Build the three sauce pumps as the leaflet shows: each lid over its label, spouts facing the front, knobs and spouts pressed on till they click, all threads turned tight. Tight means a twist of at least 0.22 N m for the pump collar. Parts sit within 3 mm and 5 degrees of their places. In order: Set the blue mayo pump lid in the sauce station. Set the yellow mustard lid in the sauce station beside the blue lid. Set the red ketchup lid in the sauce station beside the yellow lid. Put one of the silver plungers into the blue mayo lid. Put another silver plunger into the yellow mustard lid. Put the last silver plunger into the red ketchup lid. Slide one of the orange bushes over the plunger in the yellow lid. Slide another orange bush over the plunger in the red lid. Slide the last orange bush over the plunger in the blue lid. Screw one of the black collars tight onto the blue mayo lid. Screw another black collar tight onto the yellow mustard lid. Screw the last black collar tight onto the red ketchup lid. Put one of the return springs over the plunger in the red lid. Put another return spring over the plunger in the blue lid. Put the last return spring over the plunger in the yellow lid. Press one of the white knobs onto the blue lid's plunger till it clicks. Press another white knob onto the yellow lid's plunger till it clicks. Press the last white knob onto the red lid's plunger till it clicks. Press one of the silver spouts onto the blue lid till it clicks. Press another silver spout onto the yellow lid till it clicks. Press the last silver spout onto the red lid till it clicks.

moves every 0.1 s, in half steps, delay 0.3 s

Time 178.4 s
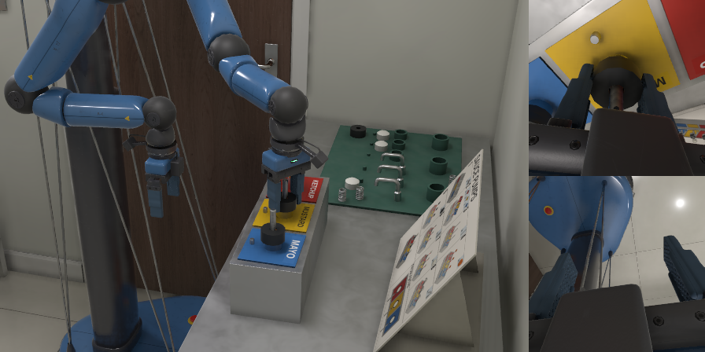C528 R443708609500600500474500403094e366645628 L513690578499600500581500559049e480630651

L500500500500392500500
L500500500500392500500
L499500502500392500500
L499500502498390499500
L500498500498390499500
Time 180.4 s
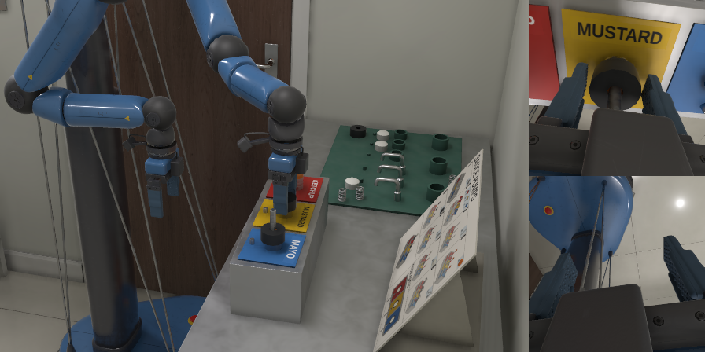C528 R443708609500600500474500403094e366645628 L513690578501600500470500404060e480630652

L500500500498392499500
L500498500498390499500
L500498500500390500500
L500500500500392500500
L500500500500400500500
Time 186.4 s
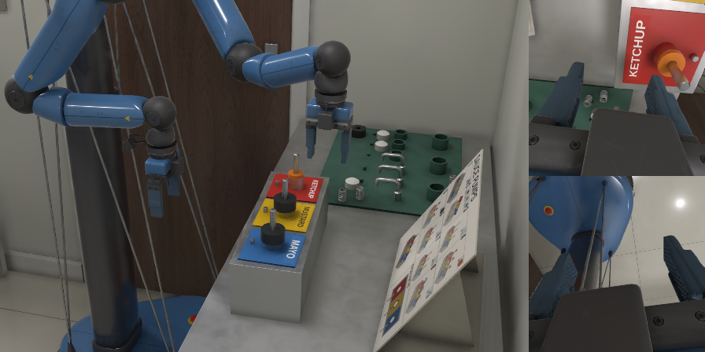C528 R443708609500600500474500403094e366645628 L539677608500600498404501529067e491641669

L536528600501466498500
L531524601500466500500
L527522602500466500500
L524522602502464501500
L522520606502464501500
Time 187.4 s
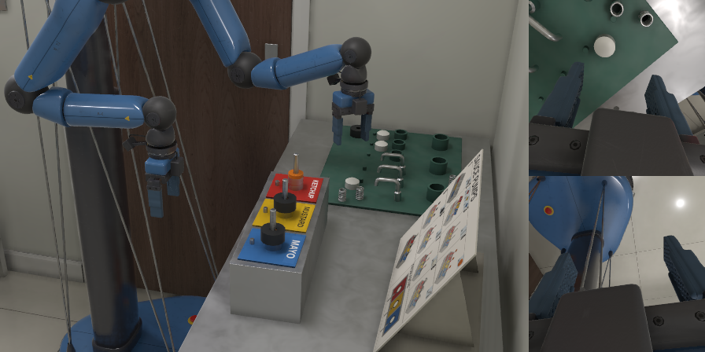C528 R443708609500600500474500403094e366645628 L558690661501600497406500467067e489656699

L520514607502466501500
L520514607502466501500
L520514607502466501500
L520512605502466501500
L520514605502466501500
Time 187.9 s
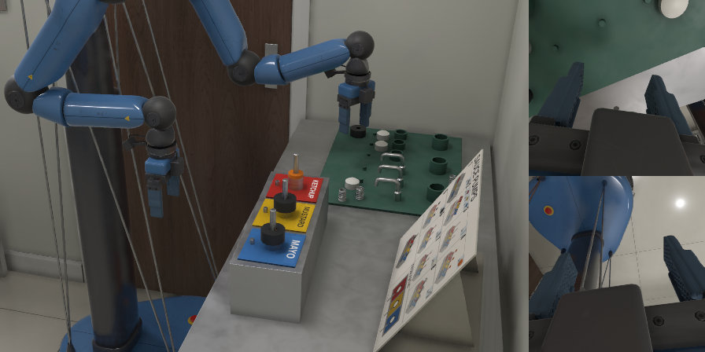C528 R443708609500600500474500403094e366645628 L563695690500600499422500438067e489658710

L522516606502466501500
L523518604501468498500
L521522603501468498500
L521532599501470498500
L521540590501474498500
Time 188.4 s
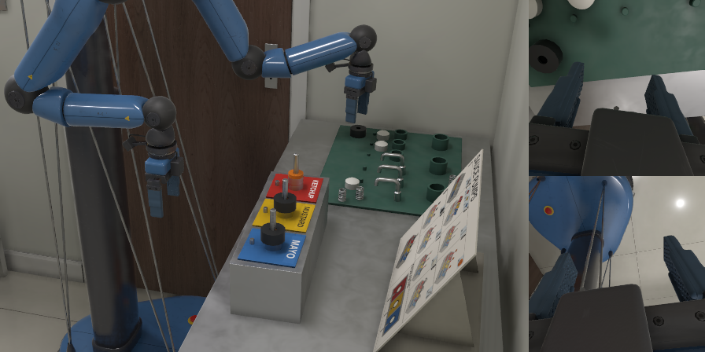C528 R443708609500600500474500403094e366645628 L570700723499600500449500414067e492657720

L513544562501482498500
L507542532501490498500
L504526511
hold
hold
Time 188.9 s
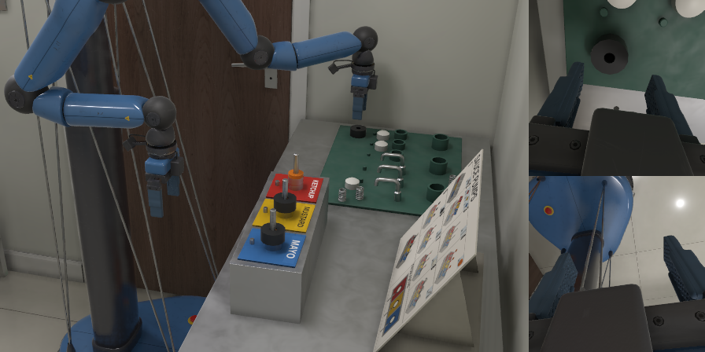C528 R444708609500600500474500403094e366645628 L575709747500600500473500404067e497654729

L498500499
hold
hold
hold
L501500498
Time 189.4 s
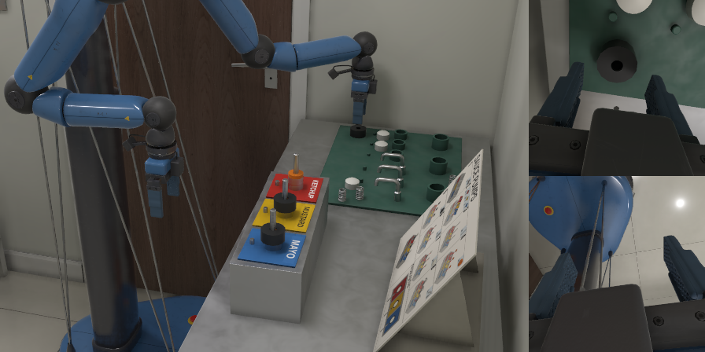C528 R443708609500600500474500403094e366645628 L575713749500600500474500403067e497653730

hold
L500500500
hold
hold
L500524500500498500500
L500546500
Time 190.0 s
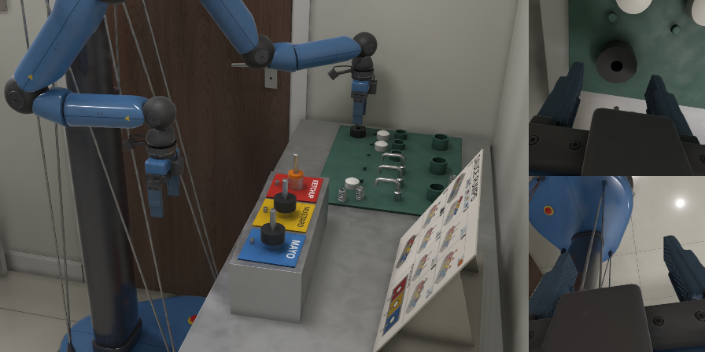C528 R443708609500600500474500403094e366645628 L575713749501600500474500403067e497653730

L498548499
L500538500500500500460
L500524500500500500460
L500510500500500500460
hold
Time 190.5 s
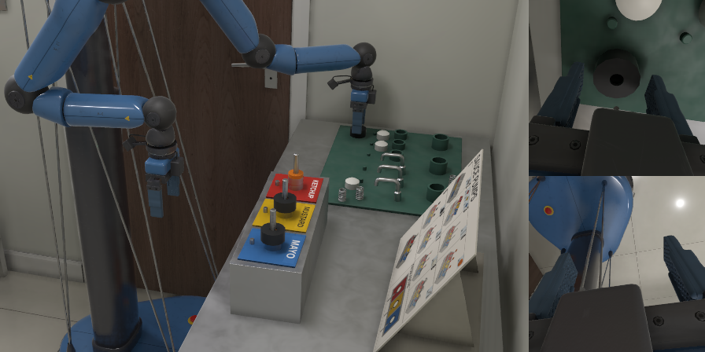C528 R444708609500600500474500403094e366645628 L575722749500600500475500403067e498653730

L498500499500500500460
L498500499500500500490
L500500500500500500490
L500500500500500500490
hold
hold
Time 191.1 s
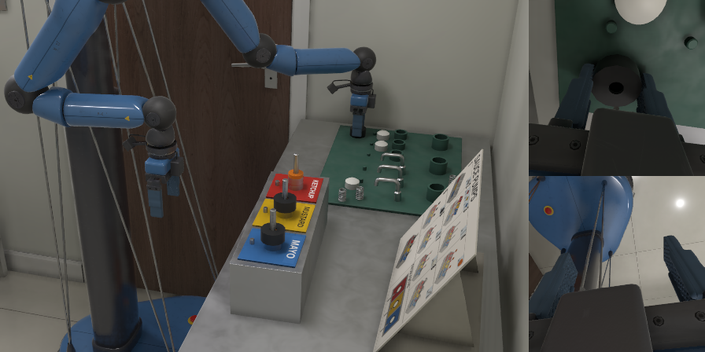C528 R443708609500600500474500403094e366645628 L575724749500600500475500403048e499653730

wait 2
L500484500
L499466497
L500452482
L499446460500498500500
L498444435
L494450415499496502500
L495456404
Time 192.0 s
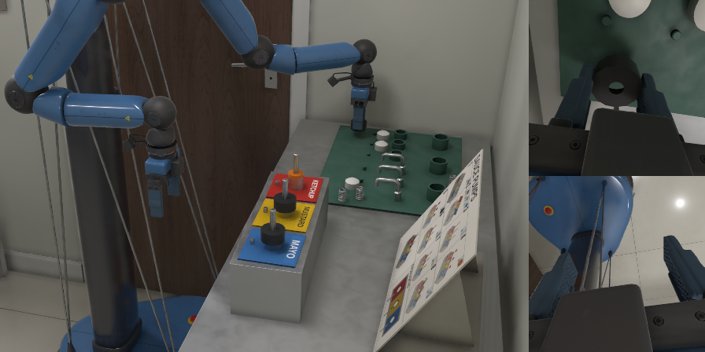C528 R444708609500600500474500403094e366645628 L575716746501600500475500403048e497654729

L495462400499496502500
L493468399500496500500
L490472400500496500500
L489472402498496499500
L489472399498496499500
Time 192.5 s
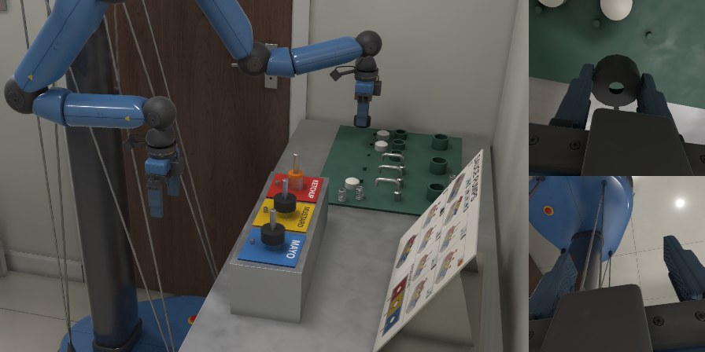C528 R443708609500600500474500403094e366645628 L574703721500600500479500402048e495656720

L486474400500496500500
L484474399500496500500
L481476400498496499500
L479478401498496499500
L474478401498496499500
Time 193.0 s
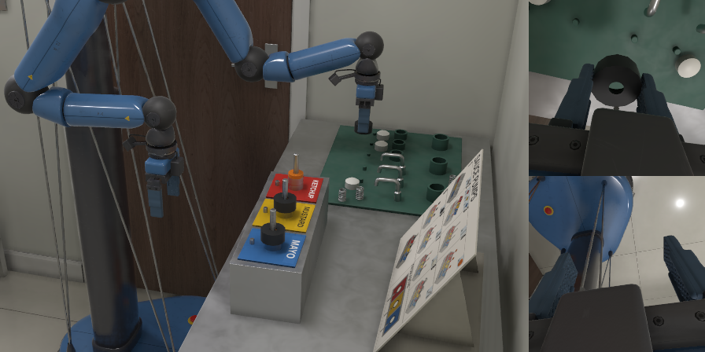C528 R443708609500600500474500403094e366645628 L570696694501600501483501402048e494656710

L472478402498496499500
L470478401498494499500
L467480402498494499500
L464482403499496497500
L464482403499496497500
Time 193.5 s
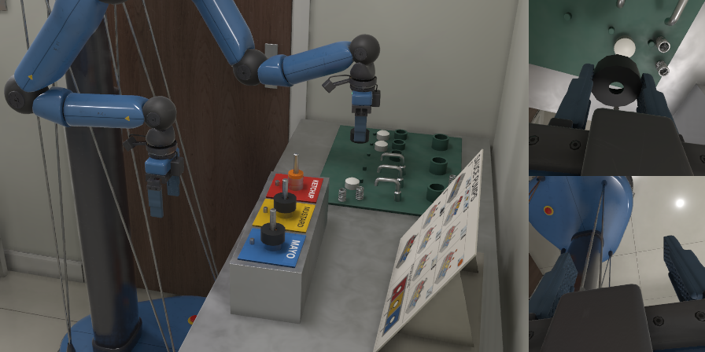C528 R443708609500600500474500403094e366645628 L564690666502600500487500401048e493654700

L464482405500496500500
L461482406500496500500
L458480407498494499500
L456478408
L453476409500496500500
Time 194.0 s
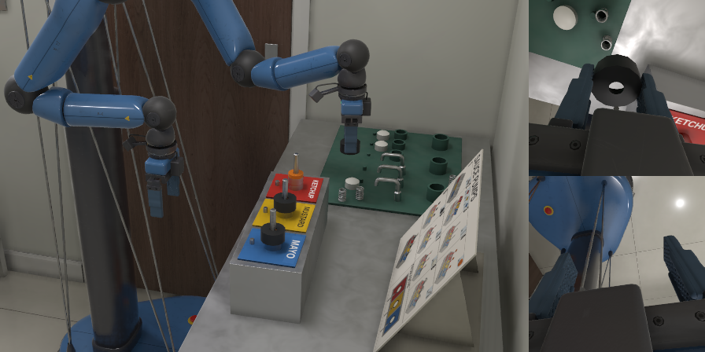C528 R443708609500600500474500403094e366645628 L554685639503600500492501400048e492651687

L450474410500496500500
L449474413497496501500
L446472414499496502500
L444470418499494502500
L441466419499494502500
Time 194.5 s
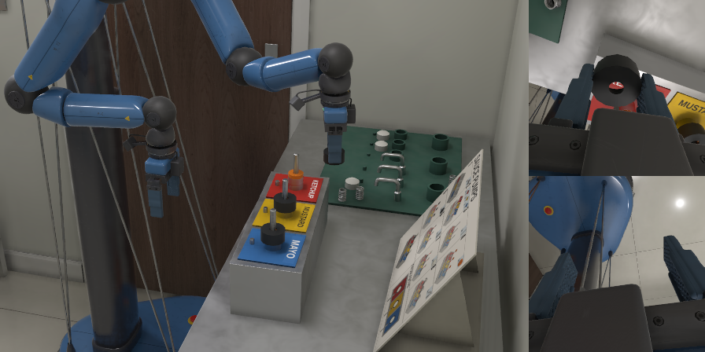C528 R443708609500600500474500403094e366645628 L541679614504600500496501400048e490645673

L441466420499496502500
L440464422498496504500
L439462424498496504500
L439464429499496502500
L450470443499498502500
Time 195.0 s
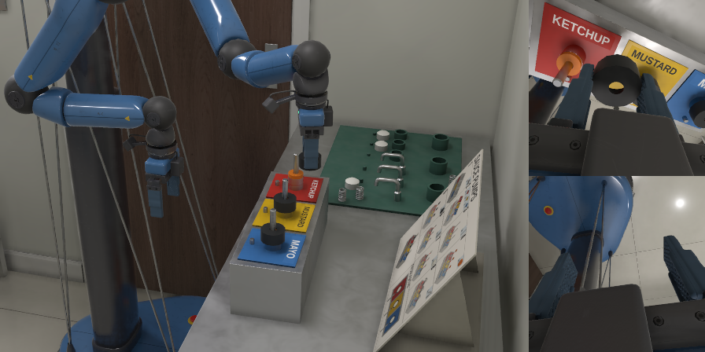C528 R443708609500600500474500403094e366645628 L525670591502600501501501400048e486635659

L465478461499498502500
L483488481
hold
hold
hold
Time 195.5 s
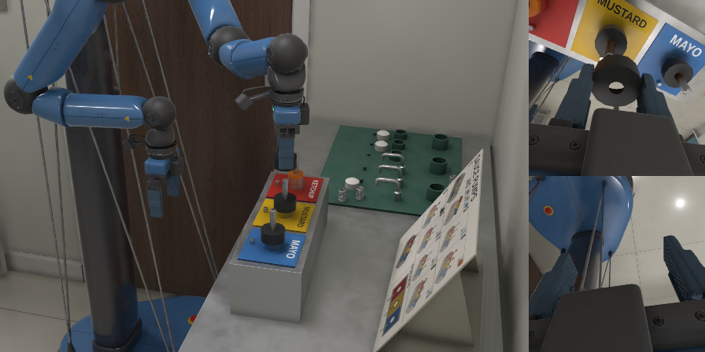C528 R443708609500600500474500403094e366645628 L511662575500600500504500400048e481624647

B500501500
B500508500
B500520500
B500534500
B499544501
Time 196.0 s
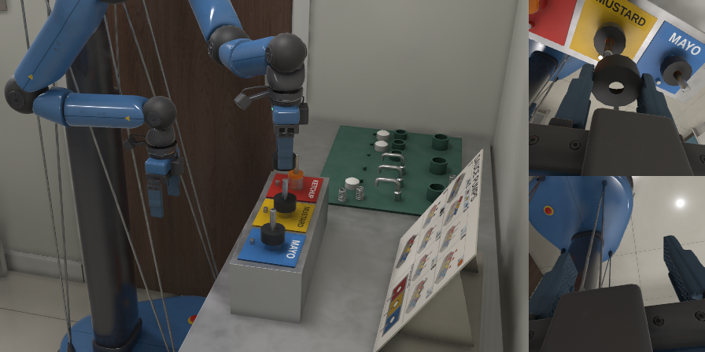C528 R444708609500600500474500403094e366645628 L512662576500600500504500400048e481623647

B499550501
B500551501
B500546500
B499536500
B499523500
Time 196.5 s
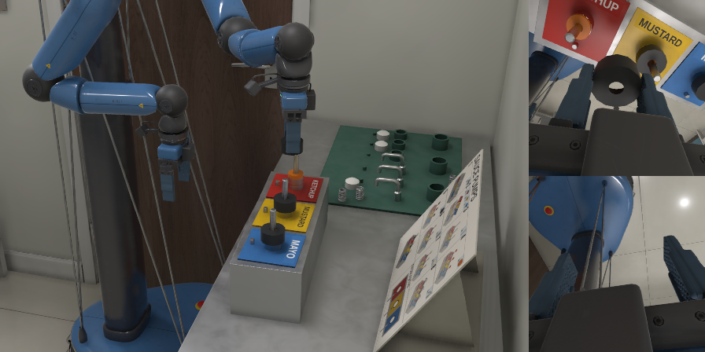C528 R449708631500600500474500403094e371645647 L517662598500600500504500400048e486623665

B500509500
hold
hold
hold
hold
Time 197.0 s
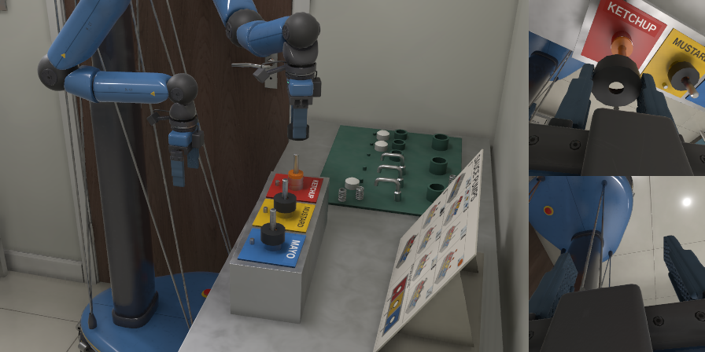C528 R452708645500600499475499403094e375645663 L520662611500600500504500400048e490623682

hold
hold
hold
hold
hold
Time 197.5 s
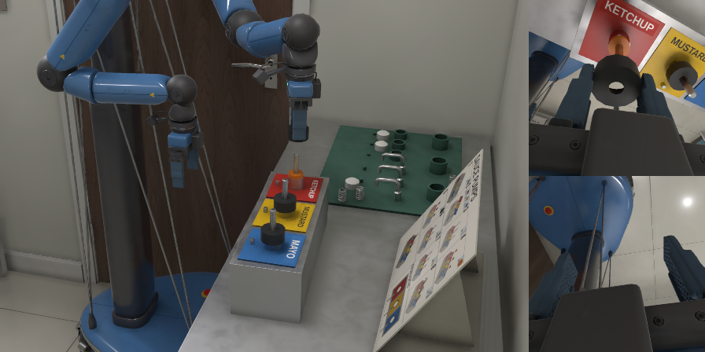C528 R452708644500600500475500403094e375645663 L520662610500600500504500400048e490623682

L498516495
L496530494
L497534496
L498530499
L498518499500502500500
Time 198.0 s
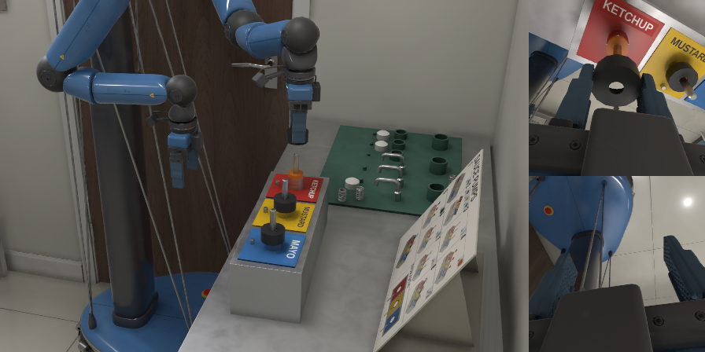C528 R452708644500600500475500403094e375645663 L520665610500600500504500400048e490623682

hold
hold
hold
L501502503
L503508504499498502500
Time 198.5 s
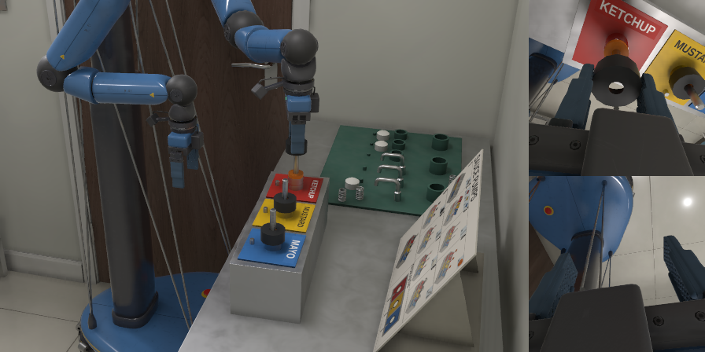C528 R452708644500600500475500403094e375645663 L520670609500600500503500400048e489624682

L503514504
L502518501
L500524500
L500532500
L500544500
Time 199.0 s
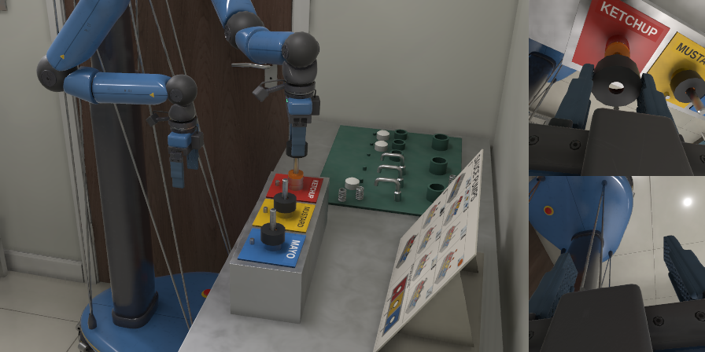C528 R452708644500600500475500403094e375645663 L520672610499600500504500400048e489625682

L500550500
L500546500498500499500
L500534500
L500518500
hold
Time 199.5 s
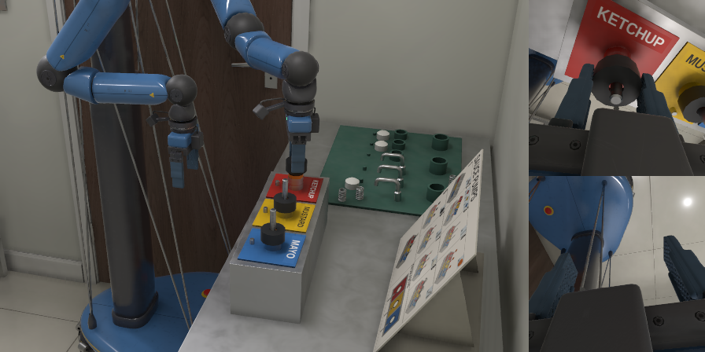C528 R452708644500600500475500403094e375645663 L520684610499600500504500400048e489626683

hold
hold
L500502500501546498500
L500502500501592498500
L500502500500606500500
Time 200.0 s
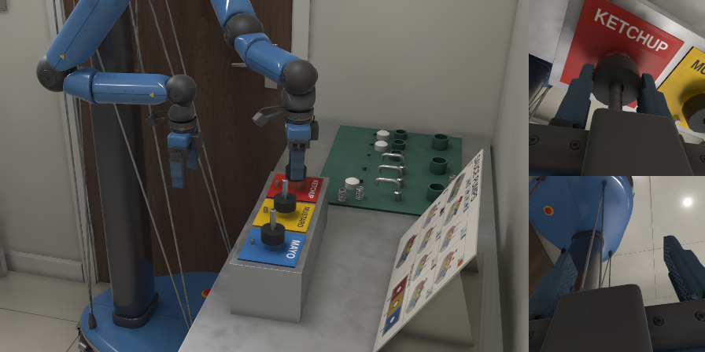C528 R452708644500600500475500403094e375645663 L520687610499600500504500400048e489626683

L502502501500608500500
L502502501498608499500
L502502501498608499500
L502502501500608500500
L500502500498608499500
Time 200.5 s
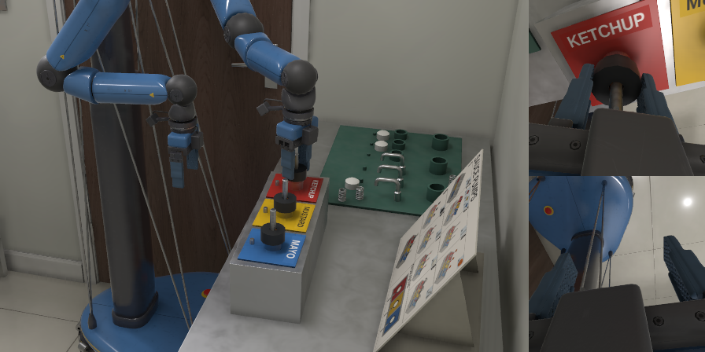C528 R452708644500600500475500403094e375645663 L520687610499600500427500431048e489626683

L500502500498608499500
L502502501500608500500
L502502501500608500500
L502502501498606499500
L502502501498608499500
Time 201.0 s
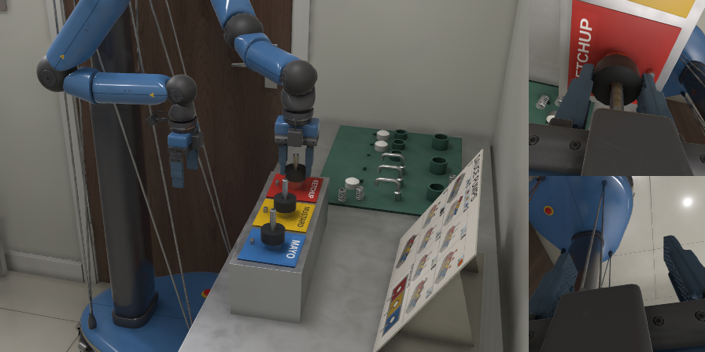C528 R452708644500600500475500403094e375645663 L520687610500600500401500517048e489626683

L502502501500608500500
L503502499500608500500
L503502499498608499500
L502502501498608499500
L502502501500608500500
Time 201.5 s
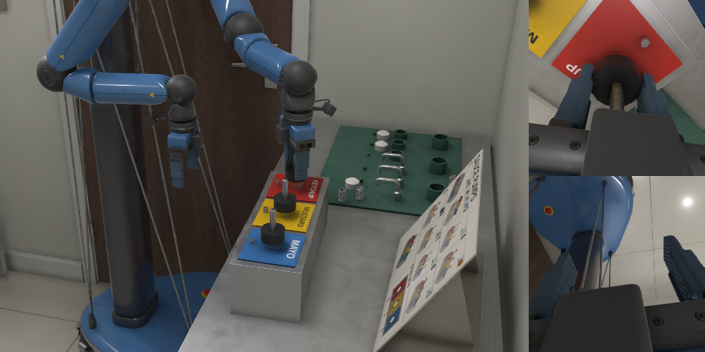C528 R452708644500600500475500403094e375645663 L520687610500600500473500596048e489626683

L503502499500608500500
L501502498498600499500
L502502501500562500500
hold
hold
